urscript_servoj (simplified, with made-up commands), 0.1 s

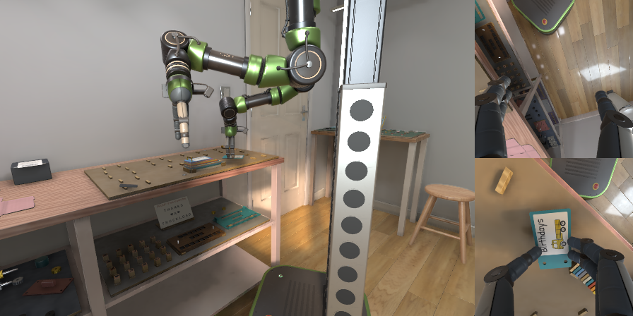R joints -23 -5 83 -39 -87 -75, 406 -159 54, 0 0 -100, -23 97 0, 39, tips 0 -28 145, 12 29 147, -12 29 147. L joints 22 -12 116 -42 -110 -89, 321 392 213, 0 0 -100, -58 82 0, 126, tips 0 75 145, 12 -74 147, -12 -74 147. Torso joints 839. Base. Camera -19 923 295, 33 -92 -22, -94 -34 -3
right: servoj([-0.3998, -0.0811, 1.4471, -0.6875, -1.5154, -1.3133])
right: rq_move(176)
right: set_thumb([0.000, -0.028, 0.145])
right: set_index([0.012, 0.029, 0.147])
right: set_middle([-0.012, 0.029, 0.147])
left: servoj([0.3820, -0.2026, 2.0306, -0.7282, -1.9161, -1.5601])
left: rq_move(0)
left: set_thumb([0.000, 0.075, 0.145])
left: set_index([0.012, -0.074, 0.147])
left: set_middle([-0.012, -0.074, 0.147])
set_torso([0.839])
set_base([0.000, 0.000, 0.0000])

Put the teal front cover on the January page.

right: servoj([-0.4270, -0.1025, 1.5695, -0.6965, -1.5285, -1.4575])
right: rq_move(206)
right: set_thumb([0.000, -0.016, 0.142])
right: set_index([0.012, 0.019, 0.144])
right: set_middle([-0.012, 0.019, 0.144])
set_base([0.000, 0.000, -0.0006])
